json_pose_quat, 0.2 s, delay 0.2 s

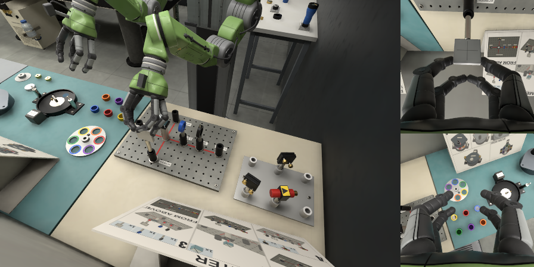R 558 -197 241, 59 -16 -79, -26 -97 0, 50, tips 18 -33 147, 18 33 147, -18 33 147, -18 -33 147. L 657 104 187, 73 6 -68, -8 100 0, 44, tips 19 29 147, 18 -31 147, -18 -7 140, -18 7 141. Base. Camera 889 378 586, -56 -24 -79, -41 91 1
{"right": {"position": [0.558, -0.197, 0.241], "rotation": [0.042, 0.937, -0.124, 0.323], "gripper": 0.050, "thumb": [0.018, -0.033, 0.147], "index": [0.018, 0.033, 0.147], "middle": [-0.018, 0.033, 0.147], "ring": [-0.018, -0.033, 0.147]}, "left": {"position": [0.657, 0.104, 0.187], "rotation": [0.397, -0.038, 0.917, 0.017], "gripper": 0.044, "thumb": [0.019, 0.029, 0.147], "index": [0.018, -0.031, 0.147], "middle": [-0.018, -0.007, 0.140], "ring": [-0.018, 0.007, 0.141]}, "base": [0.000, 0.000, 0.000]}

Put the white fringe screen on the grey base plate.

{"right": {"gripper": 0.051, "thumb": [0.018, -0.034, 0.146], "middle": [-0.018, 0.034, 0.147]}, "left": {"position": [0.655, 0.105, 0.179], "rotation": [0.397, -0.041, 0.917, 0.019], "gripper": 0.029, "thumb": [0.019, 0.010, 0.141], "index": [0.018, -0.003, 0.139], "middle": [-0.018, -0.005, 0.139], "ring": [-0.018, 0.006, 0.140]}}
